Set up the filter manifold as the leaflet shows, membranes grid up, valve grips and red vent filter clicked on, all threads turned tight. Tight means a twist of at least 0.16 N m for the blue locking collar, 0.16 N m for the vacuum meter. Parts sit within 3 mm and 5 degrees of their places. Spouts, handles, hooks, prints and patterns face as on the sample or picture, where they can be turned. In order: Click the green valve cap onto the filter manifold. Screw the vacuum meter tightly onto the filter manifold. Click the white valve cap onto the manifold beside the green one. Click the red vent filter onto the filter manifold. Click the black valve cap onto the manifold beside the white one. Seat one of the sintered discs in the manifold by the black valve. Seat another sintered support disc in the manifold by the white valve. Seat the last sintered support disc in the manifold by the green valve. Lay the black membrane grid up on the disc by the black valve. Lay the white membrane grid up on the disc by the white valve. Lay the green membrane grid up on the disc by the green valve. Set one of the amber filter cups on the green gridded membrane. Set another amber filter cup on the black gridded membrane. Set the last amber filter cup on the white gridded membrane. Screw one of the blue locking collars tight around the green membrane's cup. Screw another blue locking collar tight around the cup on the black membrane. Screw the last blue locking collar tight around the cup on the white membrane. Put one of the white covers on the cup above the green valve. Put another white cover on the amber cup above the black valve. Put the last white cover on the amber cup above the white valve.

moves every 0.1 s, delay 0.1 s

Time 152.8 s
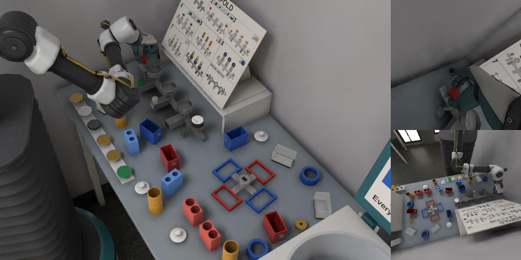C548 R452774593500600500550500587029t514523624i524567625m506568626r489543556l478542551e446730490

R499492500t500498500m500504500l500499503
Rt501500500r500498507l501498506
Rt501501500i499500500r500499504l501500503
Rr500500502l500500503
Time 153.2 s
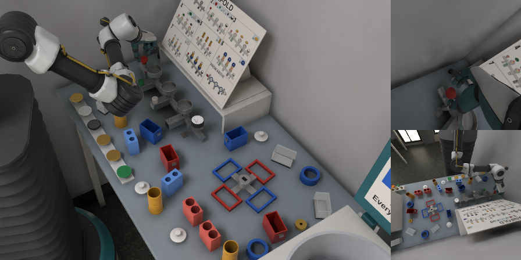C548 R452772593500600500550500587037t515520624i524573625m506573626r490541561l478540556e448728490

Rt500506500i500495500m500495500r500500504l501500503
hold
Rt500505500i500495500m500494500l501499502
Rt500504500i500495500m500494500
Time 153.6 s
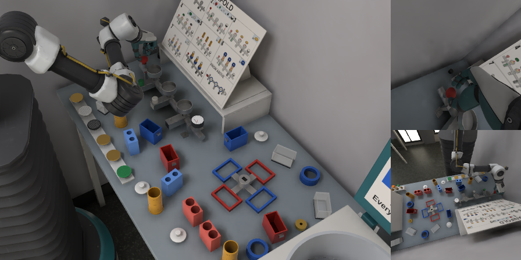C548 R452772593500600500550500587028t515525624i524568625m506568626r490540566l479539559e448728490

Rt500504500i500495500m500494500
Rt500504500i500495500m500494500
Rt500504500i500495500m500494500
Rt500504500i500495500m500494500
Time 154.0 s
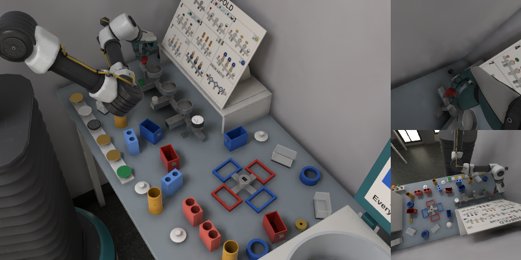C548 R452772593500600500550500587017t515530624i524563625m506561626r490540566l479539560e448728490

Rt500505500i500495500m500494500
Rt500505500i500494500m500494500
Rt500505500i500494500m500494500
Rt500505500i500494500
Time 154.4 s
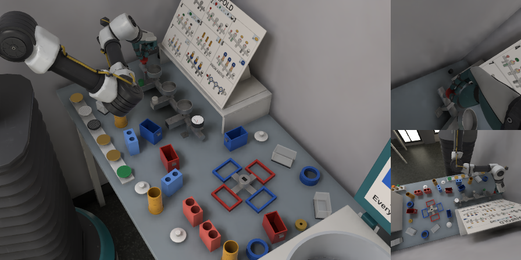C548 R452772593500600500550500587005t515535625i524556626m506554626r490540566l479539560e448728490

Rt500505500i500495500
R499501500t500505500
R499503500t500502499i499497499m500499499
R499504500t500507498i499496498m500497498r500500499l500500499
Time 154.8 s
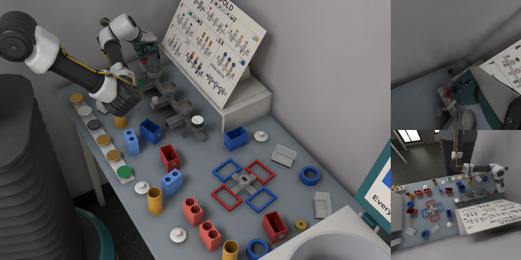C548 R452772593500600500550500587000t515540625i524551626m506550626r490540566l479539560e447728490

R499507500t501511496i498495498m500495497r500500497l500500498
R499509499t502518493i498492497m499492496l501500497
R500511499r500500497
R501513500r500500497l501501497
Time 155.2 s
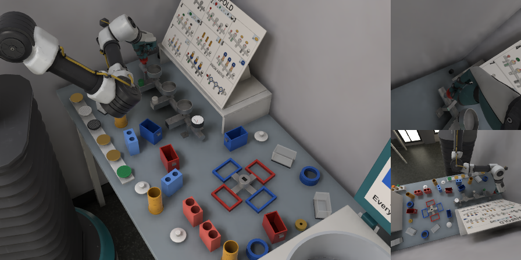C548 R452772593500600501550499587000t515542624i523548625m506548624r490540563l479539557e447729491

R501514499
R501517499r500500497l500500498
R501519499r500501497l500500498
R501522499m500495497l500501498
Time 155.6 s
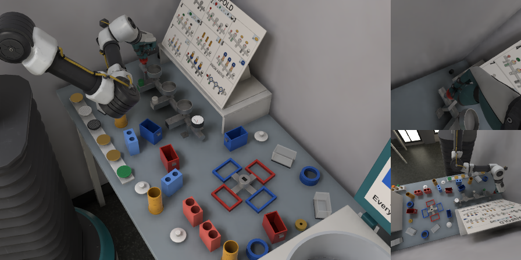C548 R452773593500600501549499587000t515542624i524548625m505548624r490540560l479539555e446729491

R500501503500500500500r500501497l500501498
Rl500501498
Rr500501498
Rl500501499
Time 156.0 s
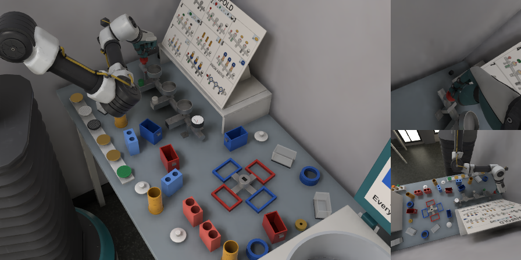C548 R452772594500600501549499587000t515542624i524548625m506548624r490541557l478541552e446729491

Rr500501499
Rr500501499
R498501499
R498496499t501507497i498496498m500497498r500501498l500501498
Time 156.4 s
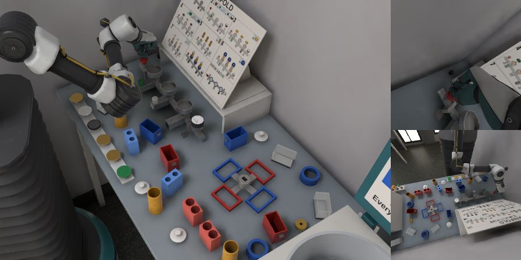C548 R452773594500600502549498587000t515544623i524549625m506549624r490542556l478542551e446729491

R498492499t501501499i499500499m499500500r499501499l500501499
R499491500t501501499r500500502l501499501
Ri500499500r500499504l501498503
Rr500499504l501498503
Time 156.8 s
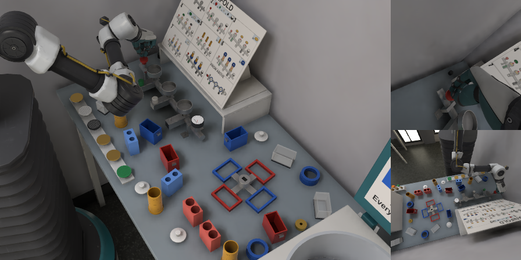C548 R452771594500600501549499587000t515542623i524550625m505550625r490543556l478542551e448728491

Rl501499503
Rr500499502
R499497502499498498500t500498500i500503500m500504501
R499496504499495496500t500489501i501512501m501513501r500499504l500500503
R500495508499492494500t500482501i500518500m501519501r500499505l500500503
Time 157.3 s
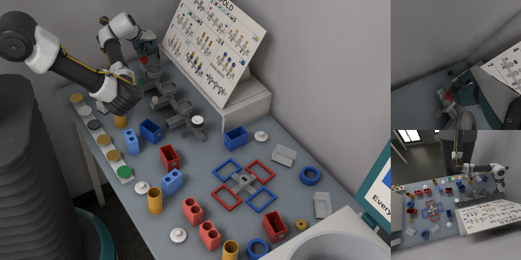C548 R452770594501600501548499587000t515541623i524550626m505550625r490541560l479540554e447728491

R501496511499490492500t500484501i500518500m501517500r500499505l500500503
R502497516499488491500i499511499r500500502
R503499519498488490500r500500501l500500502
R505502521498489490500r500500501
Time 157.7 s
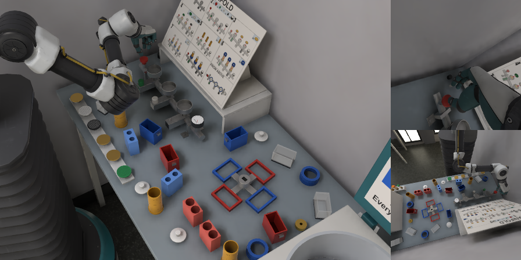C548 R453769599512599500535496593030t515524624i524570626m506570625r490540565l479540558e444731495

R507504521499491490500
R508507521500492491500l500499501
R508508520499493492500
R508510519499494493500
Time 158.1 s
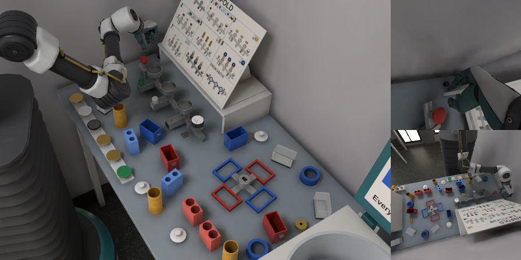C548 R457771607525597500521494597033t515523624i524571625m506571625r490540566l478540559e436734504

R508511517499496494500
R507513514499497495500
R506512511499498496500
R505511508499498497500
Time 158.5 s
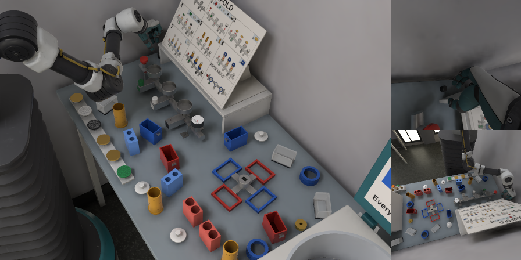C548 R461776615533594500514495599033t515523624i524571625m506571625r490540566l478539560e430734512

R504508506500499498500
R502507504
R501505502500500499500
R500503501
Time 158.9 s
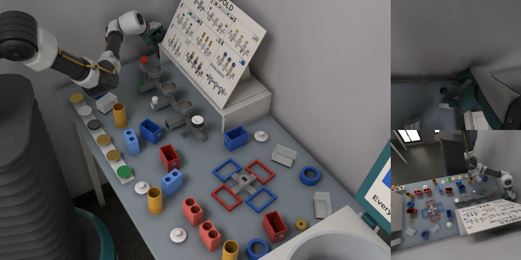C548 R463781618536593500513495599033t515523624i524571625m506571625r490540566l478539560e426734516

R500501501
R500500500
hold
hold
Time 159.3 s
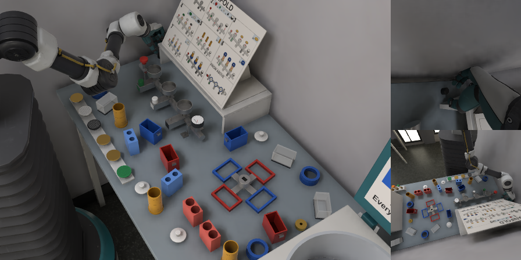C548 R464783619536593500512495599033t515523624i524571625m506571625r490540566l478539560e425734517

Rt500503500m500499500
R500498498500498499500t500508499i499497500m500496499r500500498l501500498
R501499498501496499500t501514497i499494499m500493498r500500497l501500497
R502500498501496499500t500499500i500499500m500499500r499500500l501500500
R502501498500497499500m500502501r500500502l500500501
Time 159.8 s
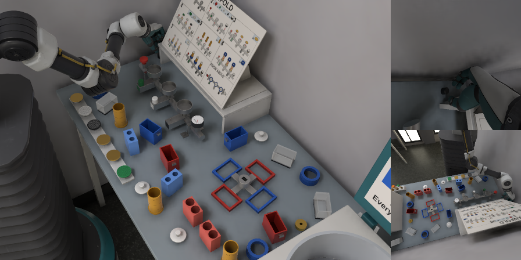C548 R464783619537593501510495599022t516530623i523568625m506567624r490540565l479539558e426734516

R502502499500498499500r500500502
R501503500500498499500
R501503501
R500503501
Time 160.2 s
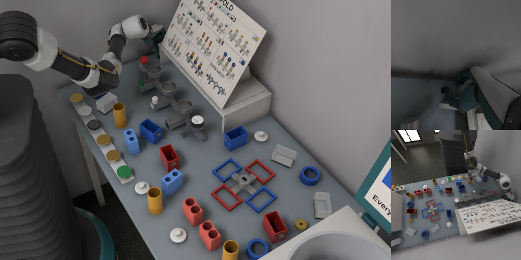C548 R465785619538592503506495600029t515526624i524569625m506569625r490540566l479539559e427734516

R501503501
R500503501
R501503501
R500504500500501500500
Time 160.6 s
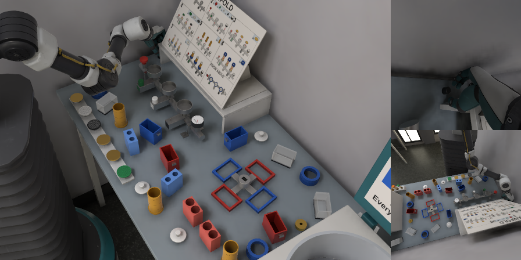C548 R466787620538592503506495600029t515525624i524569625m506569625r490540566l479539559e426734517

R500504499500502501500
R500504500
R500503500501502501500
R499503500501502502500
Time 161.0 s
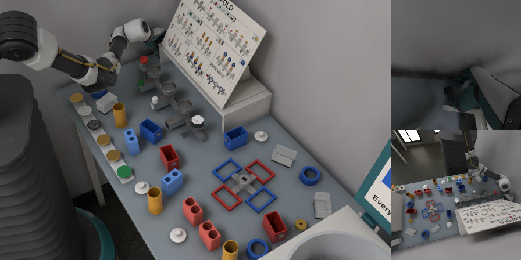C548 R466789620537593502507495600029t515525624i524569625m506569625r490540566l479539559e425733519

R499504499501503502500
R499503499501503502500
R499502499501503502500
R499501500500502502500
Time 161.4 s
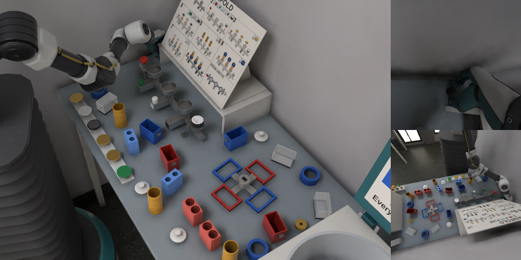C548 R466792620535594502511494599029t515525624i524569625m506569625r490540566l479539559e424733520

R499501500500502502500
hold
R498499499501501501500
hold
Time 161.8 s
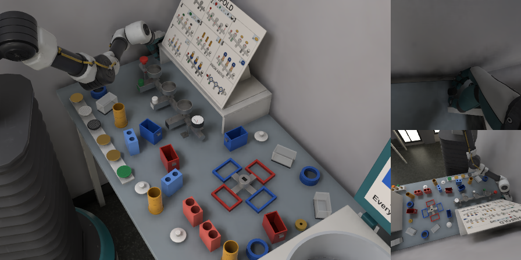C548 R466793620532595501514494599029t515525624i524569625m506569625r490540566l479539559e423733521

hold
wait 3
R500498498
hold
hold
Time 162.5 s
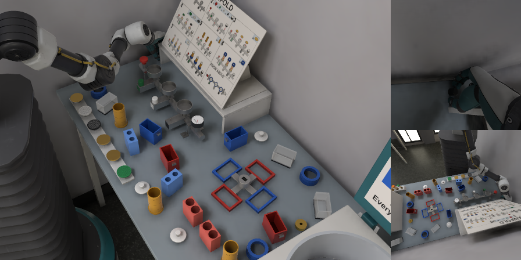C548 R466793620532595502515493599029t515525624i524569625m506569625r490540566l479539559e423733521

R499497499
hold
Rt500505500i500496500m500495500
hold
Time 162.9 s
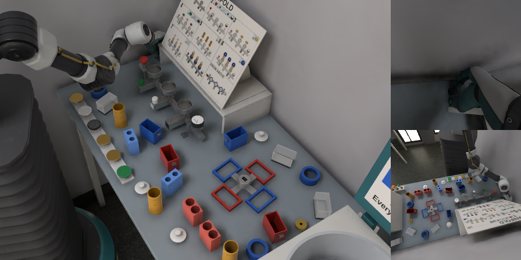C548 R466793620532595502515493599029t515525624i524569625m506569625r490540566l479539559e423733521

Ri500496500m500495500
Rt499504500i500496500m500495500
Ri500496500m500495500
Rt500504500i500496500m500495500
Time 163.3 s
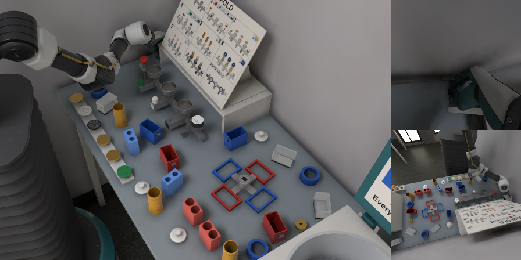C548 R466793620532595502515493599018t515530624i524564625m506563626r490540566l479539559e423733521

Rt500501500i500500499m500499500
Rt501508498i500498499m500497498r500500499
Rt501514496i499495499m500494497r500500497l500500498
Rt502518494i499492498m499492496l501500497
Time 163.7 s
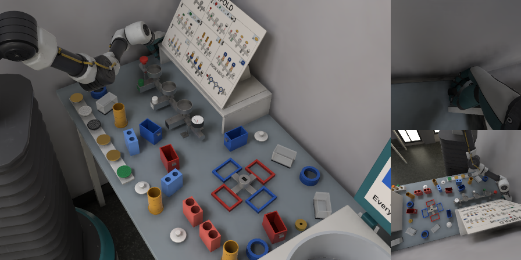C548 R466793620532595502515493599016t515531625i524563625m506561625r490540566l479539559e423733521

Rr500500497
R499498499500499500500i498491497m499491496r500500497l501501497
R499497499500498499500r500500497
R499496498500497499500t500510497i499494498m501494498r500500497l500500498
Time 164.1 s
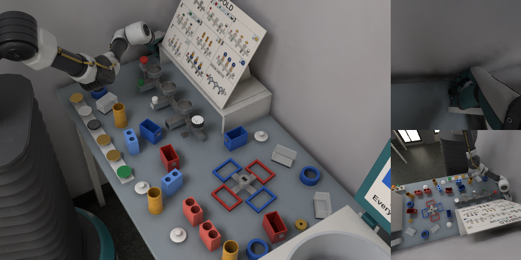C548 R466793620532595502514493599013t515533624i524563625m505561625r490540562l479540555e423733521

R499495498500496499500r500500497l500500498
R499495498500496499500l500500498
R499495498500496499500r500501498l500501498
R498495498500496499500
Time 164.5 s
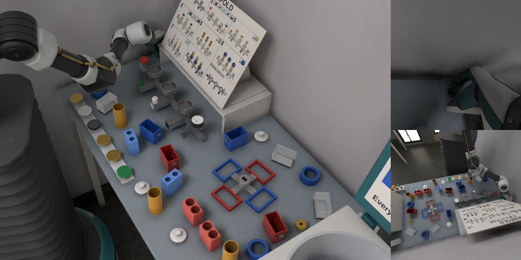C548 R466792620533594503508493599014t515532624i524562625m507561625r490540559l479540553e424733519

R498494499500496499500
R498493499500496499500r500501499l500501499
R499492498500495498500
R498492497500496498500
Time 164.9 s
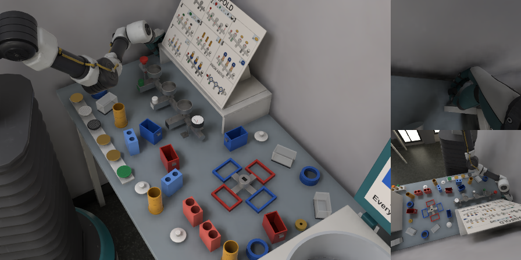C548 R465790620534594505502493600014t515532624i524562625m507561625r490541557l478541552e426733518

R498491497500497498500r499501499
R498490498500498499500
R498490498
R497490497500499499500
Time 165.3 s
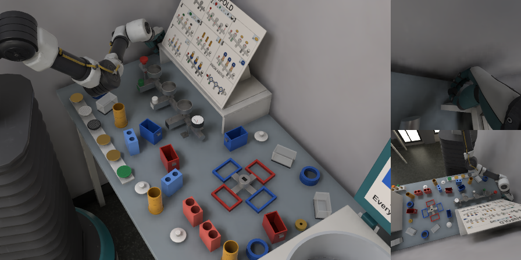C548 R465787619536593507498494600014t515532624i524562625m507561625r490542556l478541551e428734516

R497490497
R496489497500501500500
R496489496
R496488495499502500500
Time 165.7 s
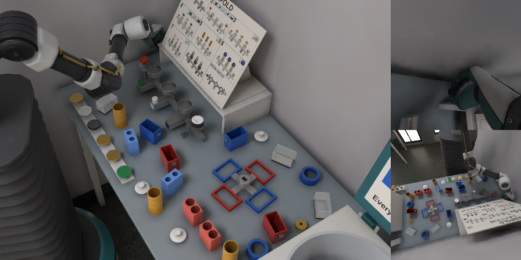C548 R464783618537593507498493600014t515532624i524562625m507561625r490542556l478541551e429734514

R496487495500503500500
R495485495500504501500
R494486493500504501500
R494485493500504501500
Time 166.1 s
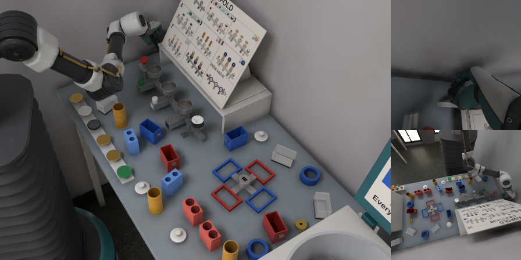C548 R462778617536593505503494600014t515532624i524562625m507561625r490542556l478541551e430734512

R494484492501504502500
R494483492501504502500
R493483490500505502500
R492480489500505502500
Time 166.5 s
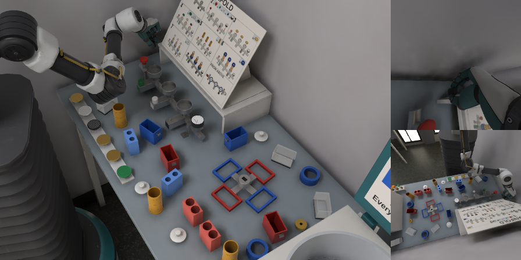C548 R460773613534594504509493599014t515532624i524562625m507561625r490542556l478541551e433734508

R492476487500504502500
R491471484
R489468481500500501500t501512496m499493497r500501499
R480473477500494501500t501513496i499493498
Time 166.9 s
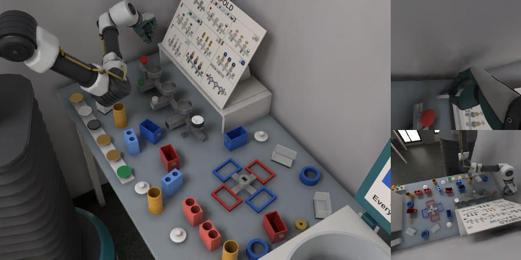C548 R456763608532595502513493599014t515532624i524562625m507561625r490542556l478541551e437733504

R471482474499487501500t502515496m499492497
R464492473499482500500t502516495i498492498m500491497
R462499476500480500500
R463504479500480500500t501516495
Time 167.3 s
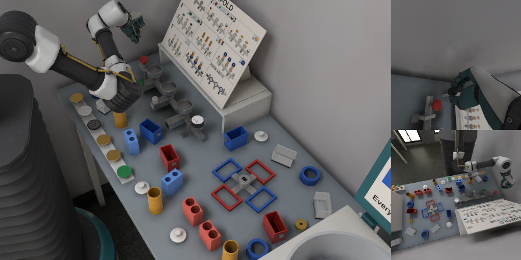C548 R444757597531595508494493600014t516533624i524562625m506560625r490543556l478541551e447728494

R464506481500481501500i499491497
R465508482499481501500
R467508483499482500500
R474507487500486500500
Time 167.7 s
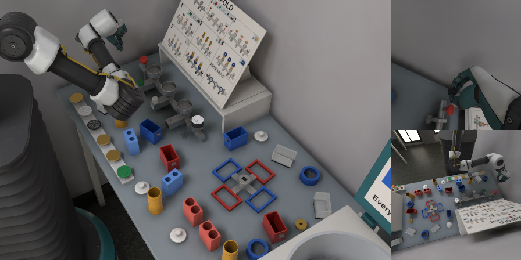C548 R430760590527595516467494594013t516532624i524562625m507560626r490543556l478541551e450727485

R482505492500490501500t500514496i498493498m499493497
R490502496t500511496i498494498m499494497
R496500499
R498499500500500500500
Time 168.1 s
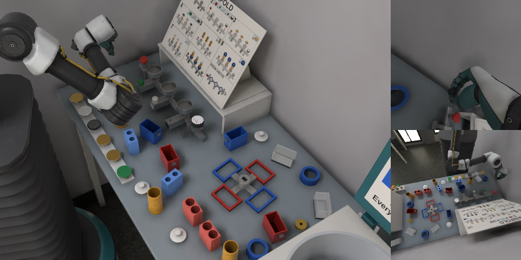C548 R424762587525595519456493590014t515532624i524562625m506560625r490543556l478541551e448728482

Rt500512497m500495498
hold
B498499493
B494496480
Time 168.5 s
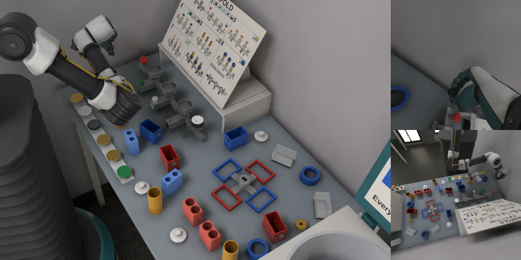C548 R424762586525595519456493590014t515532624i523562625m506560625r490543556l478541551e448728481

B490493465
B487490452
B483488440
B480487432
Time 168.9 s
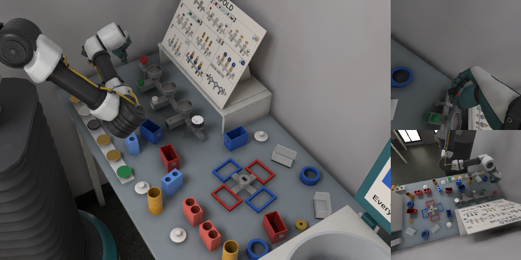C548 R440762573527595516467494594014t515532624i523562625m506560625r490543556l478541551e452728469

R499498499 B479486428
B478486425
B479487429
B481488433
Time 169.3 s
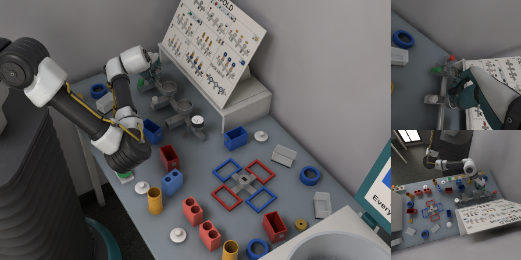C548 R467762543530595510488493599014t515532624i523562625m506560625r490543556l478541551e457728439

B484489442
B487491454
B490493467
B495496482
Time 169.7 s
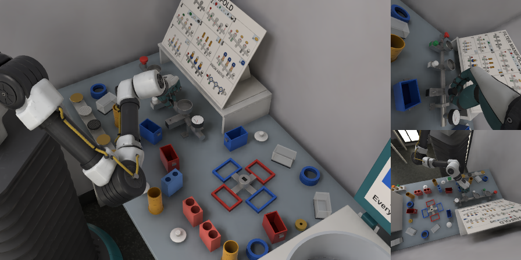C548 R483762516531595506503493600014t515532624i523562625m506560625r490543556l478541551e455728414

hold
hold
hold
hold
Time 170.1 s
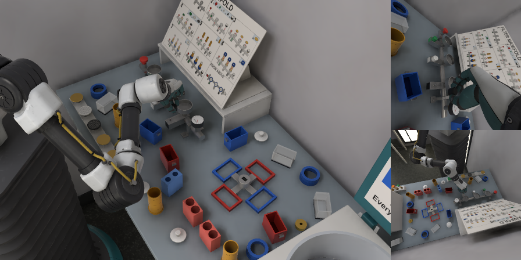C548 R484762514531595505505493600014t515532624i523562625m506560625r490543556l478541551e454729410

hold
R498500501500497500500
R497502503500494500500
R496504505500489500500
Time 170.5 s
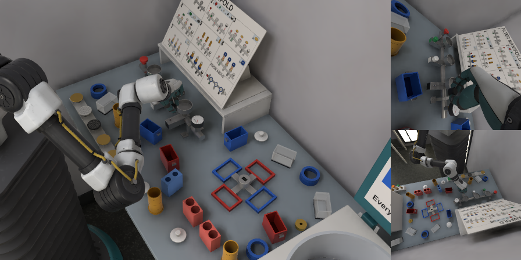C548 R484762514531595506503493600014t515532624i523562625m506560625r490543556l478541551e455728410

R495506506500485500500
R495508506500482500500t499512497
R495509506500481500500
R495509507500481500500
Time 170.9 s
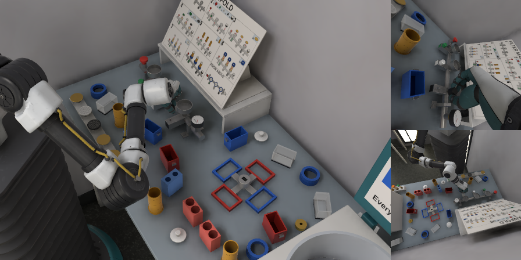C548 R482765516529595512481493598014t514532624i523562625m506560625r490543556l478541551e458726409

R495510506500481500500
R495510506500481500500
R496510505500483500500
R497512504500488500500t501513496
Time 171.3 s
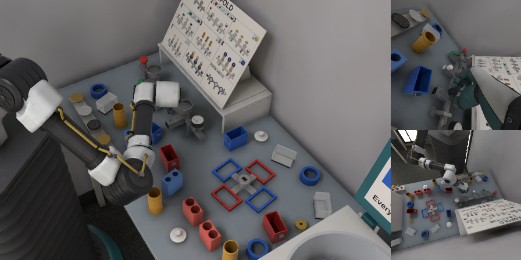C548 R481770519525595519455494589014t514532624i523562625m506560625r490543556l478541551e460724412

R497514502500494500500m500494497
R498511501t502514495
R499506501
R499502500
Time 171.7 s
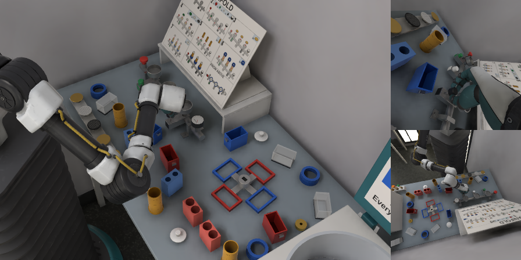C548 R480775520523595521448494585014t514532624i523562625m506561625r490543556l478541551e458727415

R499501500
hold
hold
Rt501511497m500494498
hold
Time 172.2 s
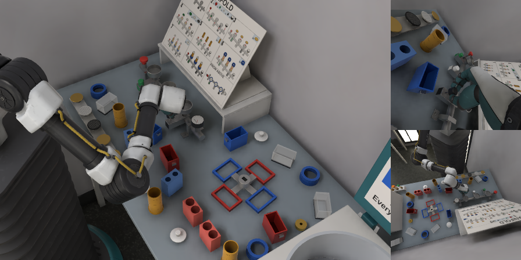C548 R480776520523595521448494585014t514533624i523562625m506561625r490543556l478541551e457728415

hold
hold
R499499501
R499499502
hold
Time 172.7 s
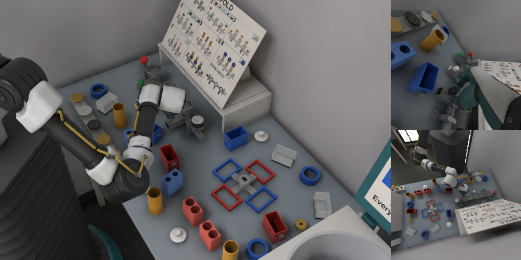C548 R480776520523595521448494585014t514532624i523562625m506561625r490543556l478541551e457728415

R499499501
hold
hold
R499500500501500502500
R500502500501500504500
